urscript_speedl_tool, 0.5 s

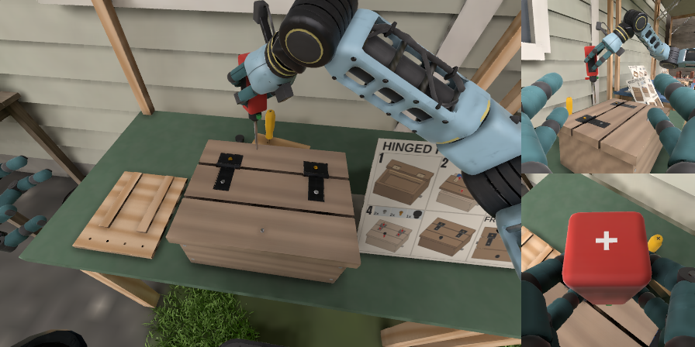R -14 236 429, -35 69 63, 88 1 47, 35, tips 19 -26 131, 19 26 131, -19 26 130, -19 -26 131. L -339 269 196, 85 -30 43, 45 0 -89, 80, tips 19 48 131, 19 -48 131, -19 -48 131, -19 48 131. Base. Head 8 49. Camera 583, 0 76 65, 100 0 0

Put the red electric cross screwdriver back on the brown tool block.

speedl(in_tool([0.020, 0.133, 0.076, -0.53, 0.07, 0.45]), a=5) # right
rq_move(208) # right
set_thumb([0.000, 0.000, 0.000]) # right
set_index([0.000, 0.000, 0.000]) # right
set_middle([0.000, 0.000, 0.000]) # right
set_ring([0.000, 0.000, 0.000]) # right
speedl(in_tool([0.000, 0.000, 0.000, 0.00, 0.00, 0.00]), a=5) # left
rq_move(73) # left
set_thumb([0.000, 0.000, 0.000]) # left
set_index([0.000, 0.000, 0.000]) # left
set_middle([0.000, 0.000, 0.000]) # left
set_ring([0.000, 0.000, 0.000]) # left
set_base([0.000, 0.000, 0.000])
set_head([0.00, 0.00])
